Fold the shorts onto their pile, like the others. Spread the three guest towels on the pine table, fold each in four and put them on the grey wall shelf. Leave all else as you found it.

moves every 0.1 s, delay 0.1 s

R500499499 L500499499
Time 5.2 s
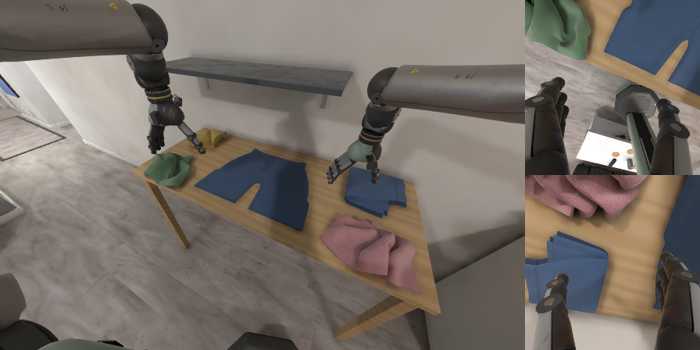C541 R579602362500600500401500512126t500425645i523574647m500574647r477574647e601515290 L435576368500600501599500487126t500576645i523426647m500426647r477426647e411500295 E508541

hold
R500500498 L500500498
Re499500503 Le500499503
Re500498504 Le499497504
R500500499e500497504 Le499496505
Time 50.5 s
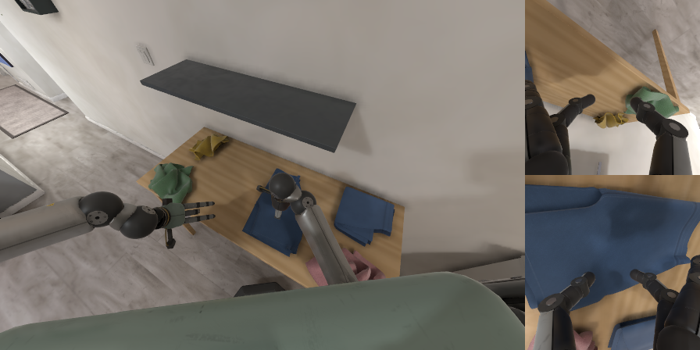C553 R522661335509596526531473591050t500465645i523602629m500533646r477602629e562638251 L432650320504585553401509492050t500535645i523398630m500467647r477398629e363568248 E494552

B501505492
R499499499501498500500 B501506491
R498500500501498500500 B501507489
R498500500500498500500 B501507488
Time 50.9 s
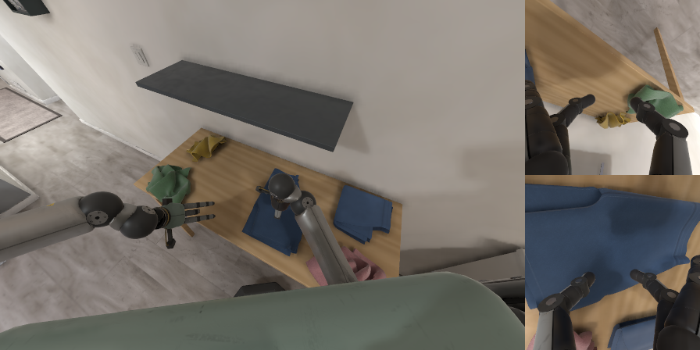C553 R521661335508596527528472592050t500465645i523602629m500533646r477602629e562638251 L431650320504585552401509492050t500535645i523398630m500467647r477398629e363568248 E494552

R499499500500497500500 B501508487
R499499500500497500500 B502509486
R498500500500497500500e493499500 B502509485
R497500501500497500500e493499500 B502510484
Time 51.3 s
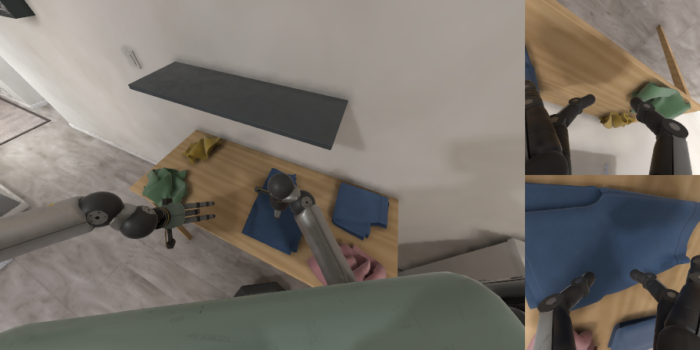C553 R520661335507596527524472593050t500465645i523602629m500533646r477602629e562638251 L431650320504585553401509492050t500535645i523398630m500467647r477398629e363568248 E494552

R497499500500496500500e496500501 B502510483
R497499500500496500500 B502511481
R497499500500496501500 B502512481
R497499500500496501500 B503513480
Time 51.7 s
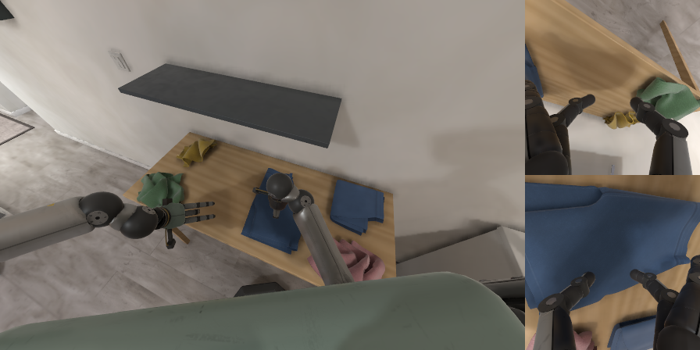C553 R518661335506596527520472594050t500465645i523602629m500533646r477602629e560638251 L432650320504585552401509492050t500535645i523398630m500467647r477398629e363568248 E494552

R496499500500496500500 B503513479
R496500501500496500500 B503513479
R497500501500496500500 B503513478
R497499500500495500500 B503513477
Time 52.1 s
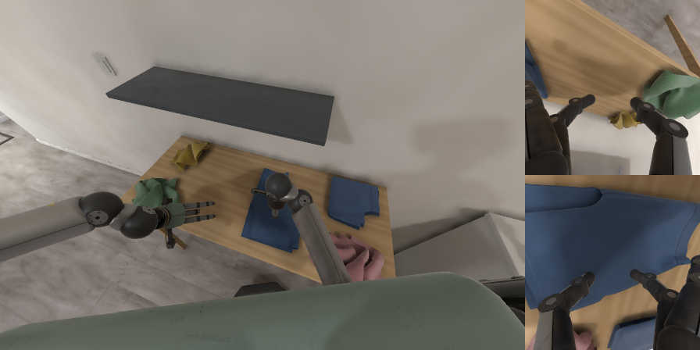C553 R516662336504596527513473595050t500465645i523602629m500533646r477602629e559638251 L432650320504585552401509492050t500535645i523398630m500467647r477398629e363568247 E494552

R497499500500495500500 B502514477
R496500499500496500500 B502514477
R495499499500495500500 B503515476
R496499500500495500500 B503515476
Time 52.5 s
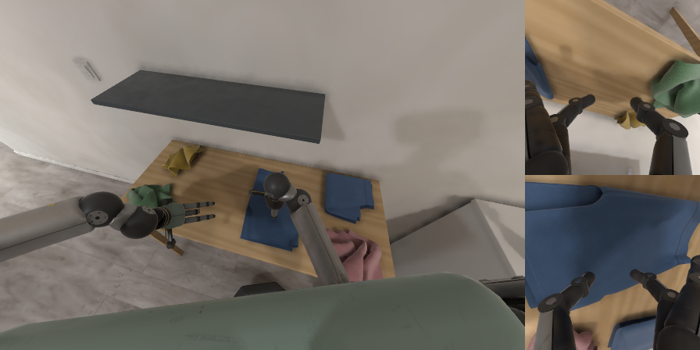C553 R514662336502596527506473596050t500465645i523602629m500533646r477602629e557638251 L432650320504585553401509492050t500535645i523398630m500467647r477398629e363568247 E494552

R496500501500495500500 L501500500 B503515476
R496499500500495501500 B503514476
R496499499500495501500 B503515475
R496499499500495500500 B503515475
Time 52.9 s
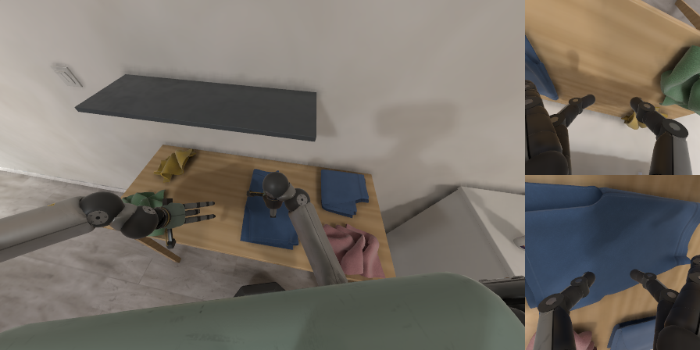C553 R512661336500596527499473596050t500465645i523602629m500533646r477602629e555637250 L432650320504585552401509492050t500535645i523398630m500467647r477398629e363568248 E494552

R496499499500495500500 B503515476
R495500499500495500500 B503515476
R496500499500496500500 B503514476
R496499499501496500500 B503514476
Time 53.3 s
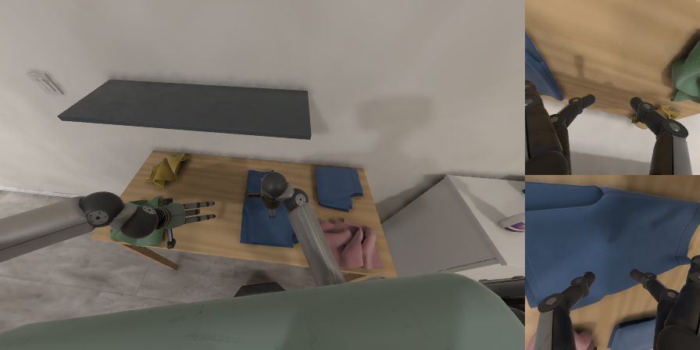C553 R509662336498596527491473596050t500465645i523602629m500533646r477602629e554637251 L432650320504585552401509492050t500535645i523398630m500467647r477398629e363568247 E494552

R496499499500495500500 B503514477
R497500499500495500500 B503514478
R496499499500496500500 B503513478
R497499498500496500500 B503513479
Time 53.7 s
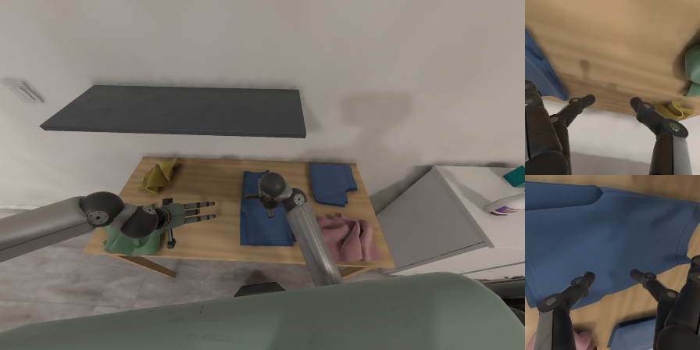C553 R507662336496596527485472595050t500465645i523602629m500533646r477602629e552637251 L432650320504585552401509492050t500535645i523398630m500467647r477398629e363568247 E494552

R497499498500496501500 B503513480
R497500498500496501500 B502512480
R497500499500496500500 B502511481
R498499499500496500500 B502511482
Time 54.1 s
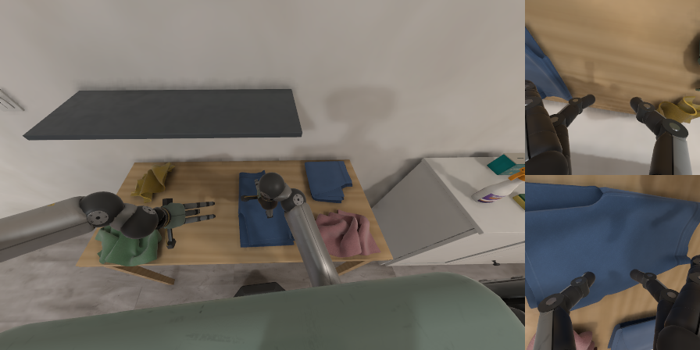C553 R506661336494596527480472594050t500465645i523602629m500533646r477602629e550637249 L432650320504585552401509492050t500535645i523398630m500467647r477398629e363568248 E494552

R498499499500497500500 B502511482
R497500498500497500500 B502510484
R498499498500497500500 B502509485
R498499498500497500500 B502509486
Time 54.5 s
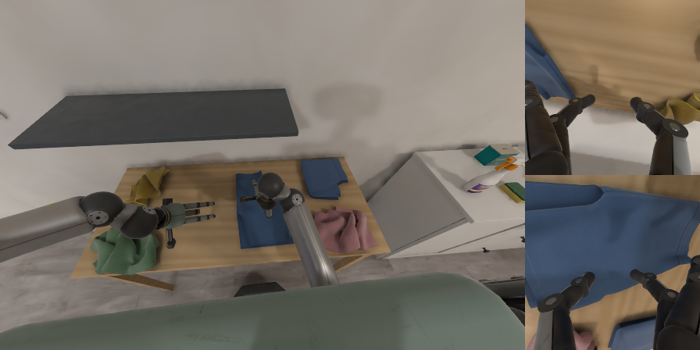C553 R504662335493596526474473593050t500465645i523602629m500533646r477602629e549637250 L432650320504585552401509492050t500535645i523398630m500467647r477398629e363568248 E494552

R499499499500497500500 B502508487
R498500499 B501507488
R499499499500498500500 B501506490
R500499498 B501506491
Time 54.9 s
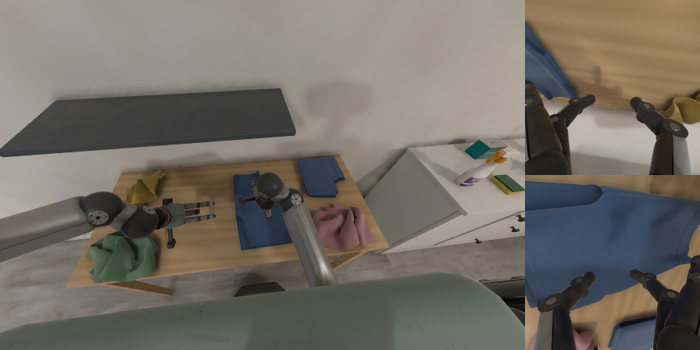C553 R503662335492596526471473592050t500465645i523602629m500533646r477602629e548637249 L432650320504585552401509492050t500535645i523398630m500467647r477398629e363568248 E494552

R499499498500498501500 B501505492
B501504493
R500499499 B501503495
R501500499501499500500 B500502496
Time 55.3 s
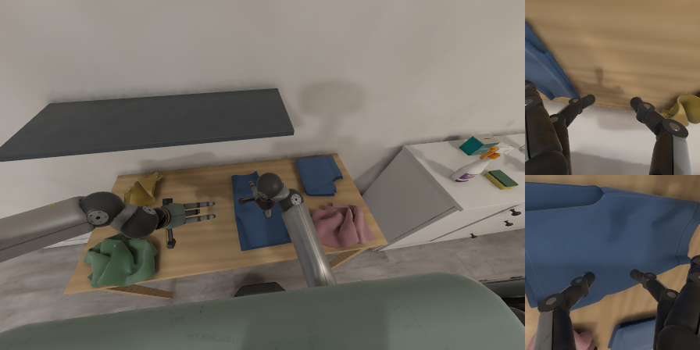C553 R502661335491596526469473591050t500465645i523602629m500533646r477602629e547637249 L432650320504585552401509492050t500535645i523398630m500467647r477398629e363568248 E494552

hold
R501499499500500500500
hold
hold
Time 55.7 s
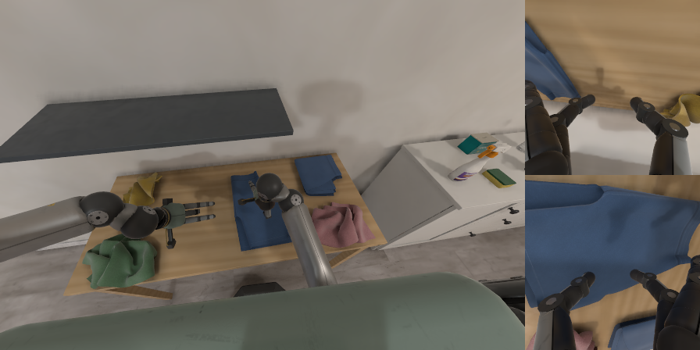C553 R502661335491596526468472591050t500465645i523602629m500533646r477602629e547637249 L432650320504585553401509492050t500535645i523398630m500467647r477398629e363568249 E494552

hold
R501500499 L501497499
Re504496501 L501494499e500495500
Re508491502 L501490499e500491500
Re511488502 L501487499e500487500
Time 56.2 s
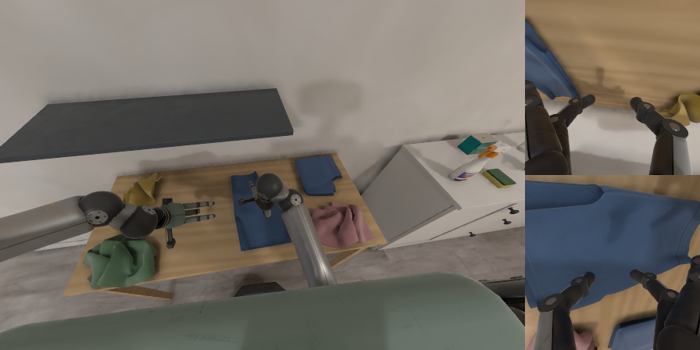C553 R502662335491596526468472591050t500465645i523602629m500533646r477602629e548637249 L432650320504585552401509492050t500535645i523398630m500467647r477398629e363568248 E494552

Re512486503 L502484499e500485501
Re514483504 L501482499e500483501
Re515482505 L501481499e500481500
Re516481505 L501480499e500481500
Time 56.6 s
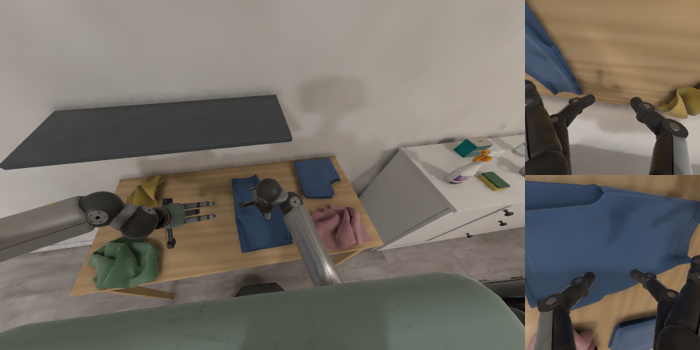C553 R502669335491596526468473591050t500465645i523602629m500533646r477602629e553637250 L432650320504585553401509492050t500535645i523398630m500467647r477398629e363568248 E494552

Re515481505 L501480500e500482501
Re513482506 L501482499e500483501
Re511484506 L501484499e500485501
Re509487504 L501487499e500488501
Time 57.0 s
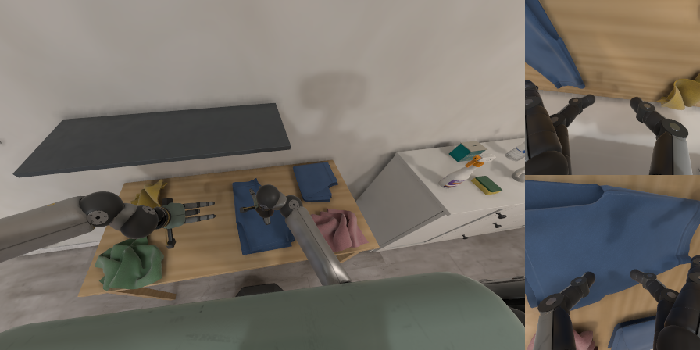C553 R502678335491596526468473591050t500465645i523602629m500533646r477602629e560638252 L432650320504585552401509492050t500535645i523398630m500467647r477398629e363568248 E494552

R501498499e506491503 L501490499e500491501
R501498499e503495502 L501494499
hold
hold
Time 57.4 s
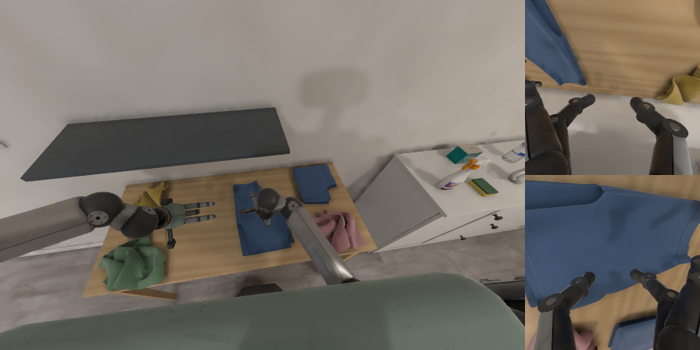C553 R502681335491596526468472591050t500465645i523602629m500533646r477602629e563637253 L432651320504585552401509493050t500535645i523398630m500467647r477398629e363568248 E494552

hold
Rt500495502i500497503m500505502r500497503
Rt500482504i500489509m500514503r500488509
Rt500469502i500479514m500529502r500479514
Rt500465498i500476514m500530499r500475514
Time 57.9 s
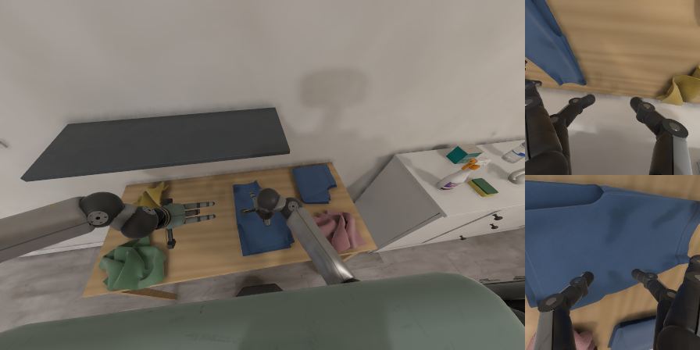C553 R502681335491596526468472591060t500460647i523600632m500538648r477599632e563637253 L432651320504585552401509492050t500535645i523398630m500467647r477398629e363568248 E494552

Rt500475497i500481510m500527497r500482510
hold
Rt500491497r500496502
hold
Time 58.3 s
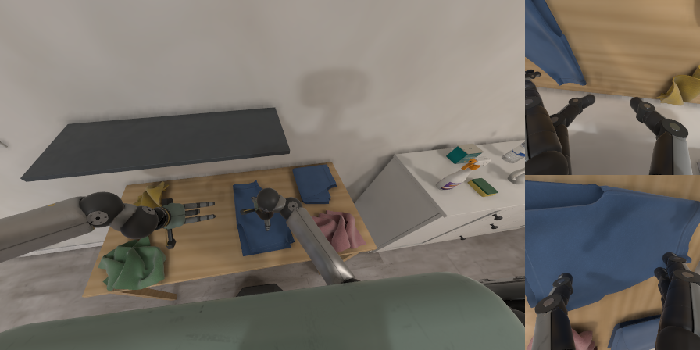C553 R502681335491596526468472591125t500429646i523576646m500571647r477576646e563637253 L432650320504585552401509492050t500535645i523398630m500467647r477398629e363568248 E494552

Rt500499499i500498500m500499500r500498501
R501500500t500504500i500495500m500495500r500495500
R501501500499501500500t500508500i500492500m500492500r500492500
R500502500498501499500t500510500i500490500m500490500r500489500
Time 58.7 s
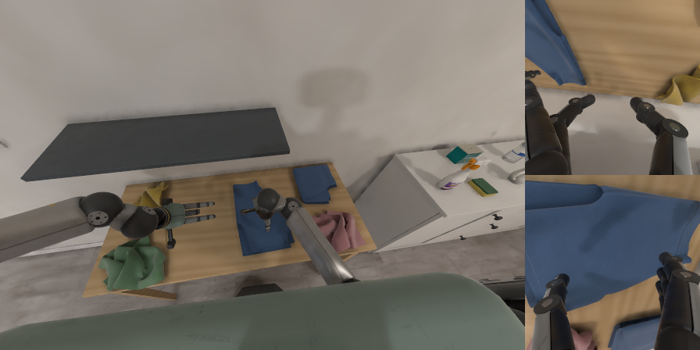C553 R502682335491596526468472591126t500427645i523572647m500571647r477573647e563637253 L432650320504585552401509492050t500535645i523398630m500467647r477398629e363568248 E494552

R499502501497501499500t500510499i500490499m500490499r500489499
R499503502496502499500t500508499i500490499m500490499r500489499
R499504502496502499500t500507500i500490500m500490500r500490500
R499503502496502499500t500506500i500490500m500490500r500490500
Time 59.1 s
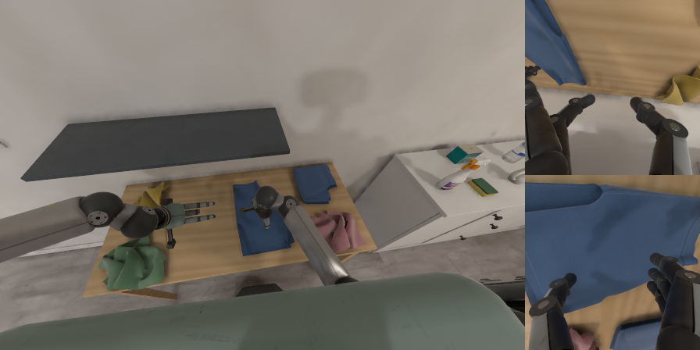C553 R501683335493597521470477593102t500438645i523559647m500558647r477558646e559637254 L432650320504585552401509492050t500535645i523398630m500467647r477398629e363568248 E494552

R500503501496502499500t500506500i500489500m500489500r500489500
R499504501496502499500t500507500i500489500m500488500r500488500
R499504502496502499500t500508500i500488500m500489500r500489500
R499503502496502499500t500509500i500495500m500495500r500495500
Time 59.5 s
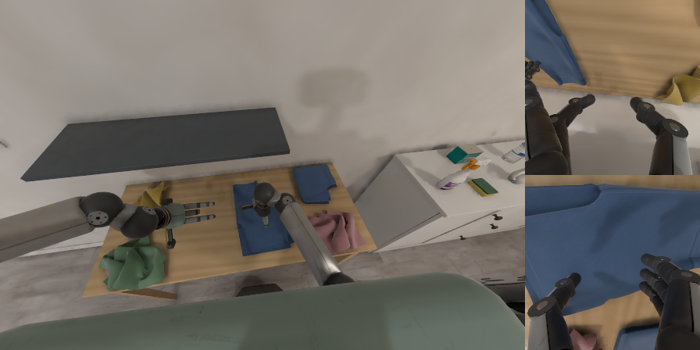C553 R501685336495599515472484595084t500445645i523547647m500546647r477546646e554636256 L432650320504585552401509492050t500535645i523398630m500467647r477398629e363568248 E494552

R500504502496502499500t500510500i500495500m500495500r500495500
R499504502496502499500t500510500
R499504502496502499500t500500499i500498500m500499500r500498500
R500504501496502499500t500508499i500493499m500494499r500494499
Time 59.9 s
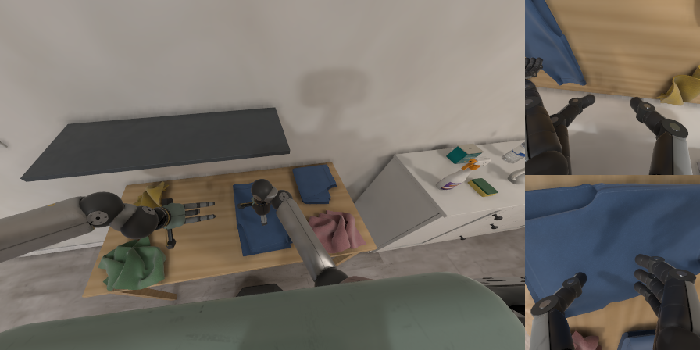C553 R500687337497600509475491596067t500454645i523540647m500539647r477539646e550635259 L432650320504585552401509492050t500535645i523398630m500467647r477398629e363568248 E494552

R499504501496502499500t500501500i500499500m500499500r500499500
R499503501496502499500t500505500
R500502501497502499500
R500502501498501499500
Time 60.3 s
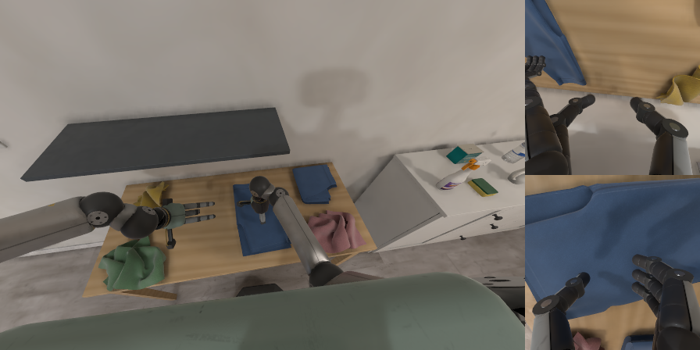C553 R499689338499600503478497597061t500458645i523537647m500537646r477536646e547634262 L432650320504585552401509492050t500535645i523398630m500467647r477398629e363568248 E494552

R500501500498501500500m500501500r500501500
R500500500
R501499499500500500500
R501499499
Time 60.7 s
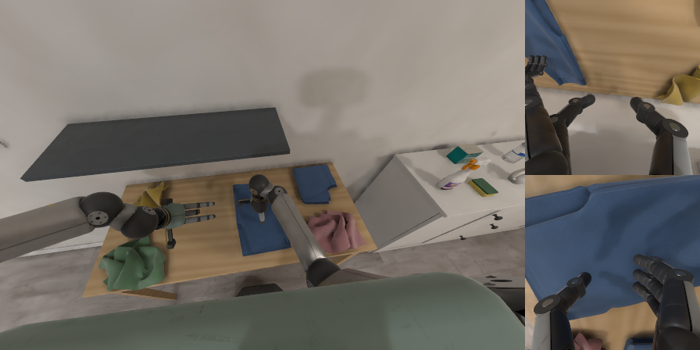C553 R499690338500600500479500598060t500460645i523538647m500537647r477537646e545633264 L432650320504585552401509492050t500535645i523398630m500467647r477398629e363568248 E494552

hold
hold
R501502500
R501505500
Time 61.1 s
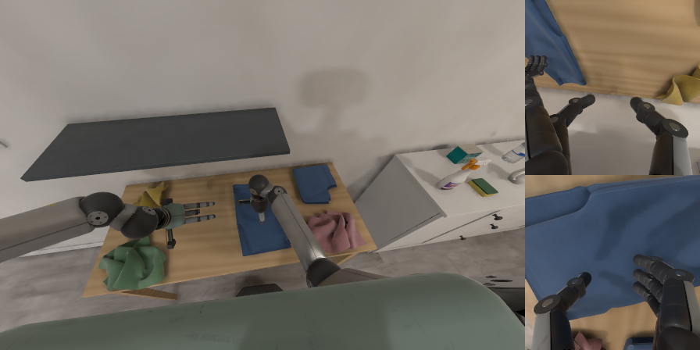C553 R499690339500600500479500598060t500460645i523538647m500538647r477538646e546633264 L432650320504585552401509492050t500535645i523398630m500467647r477398629e363568248 E494552

R501506500
R501507500
R501507500
R501506500
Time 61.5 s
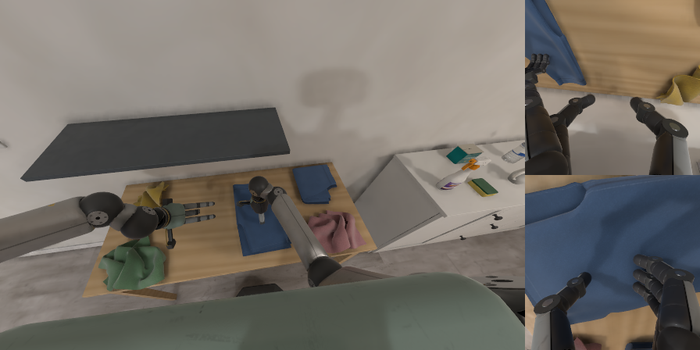C553 R499694339500600500479500598060t500460645i523538647m500538647r477538646e547633265 L432650320504585552401509492050t500535645i523398630m500467647r477398629e363568248 E494552

R501506500
R501506500
R501504500
hold
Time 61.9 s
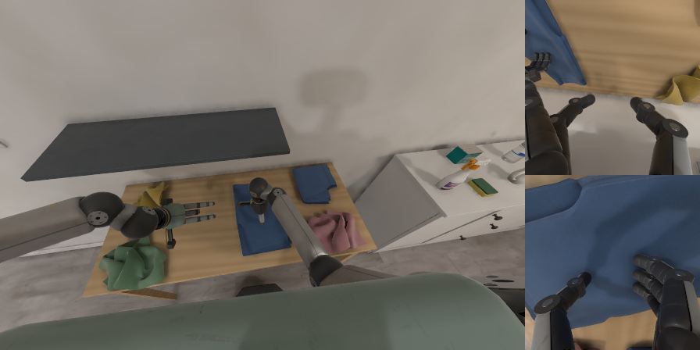C553 R498696340500600500479500598060t500460645i523537646m500537646r477537646e548633266 L432650320504585553401509492050t500535645i523398630m500467647r477398629e363568249 E494552

Rt500501500
Ri500502500
Rm500502501r500502501
hold
Rt500502500i500499501m500499501r500499501
Rt500505500i500496501m500495500r500495500
Ri500495501
Rt500505500i500495500m500495500r500495500
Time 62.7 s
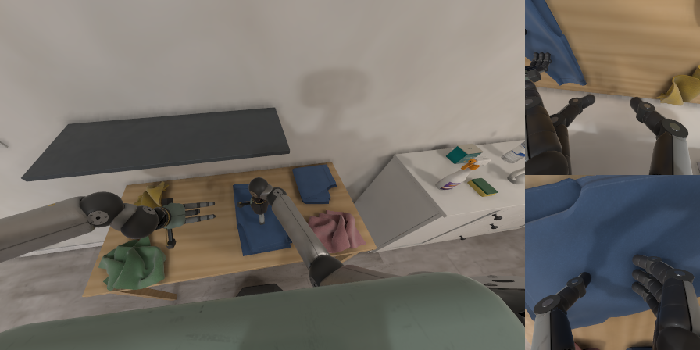C552 R498696340500600501479499598058t500460645i523536646m500536647r477536647e548633266 L432650320504585553401509492050t500535645i523398630m500467647r477398629e363568249 E494552

Rt500505500i500495500m500495500r500495500
Rt500505500i500495500m500495500r500495500
Rt500505500i500495500m500495500r500495500
Rt500505500i500495500m500495500r500495500
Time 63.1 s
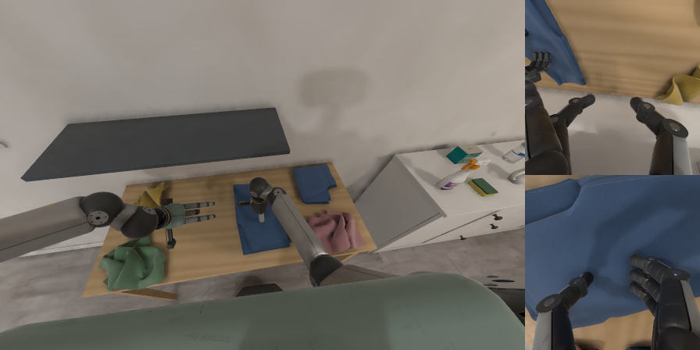C553 R498696340500600501479499598051t500463645i523532647m500532647r477532647e548633266 L432650320504585553401509492050t500535645i523398630m500467647r477398629e363568249 E494552

Rt500505500i500495500m500495500r500495500
Rt500505500i500495500m500495500r500495500
Rt500506500i500495500m500495500r500495500
Ri500495500m500495500r500495500
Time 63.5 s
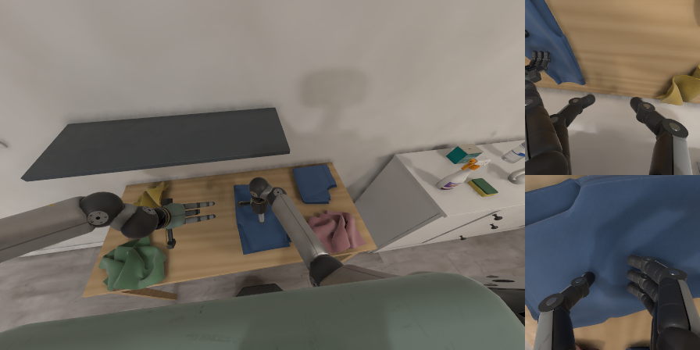C553 R498696340500600501479499598044t500466645i523529647m500528647r477528647e548633266 L432650320504585553401509492050t500535645i523398630m500467647r477398629e363568249 E494552

Rt500506500i500495500m500495500r500495500
Rt500506500i500495500m500495500r500495500
Rt500506500i500495500m500495500r500495500
Rt500506499i500495500m500495500r500495500
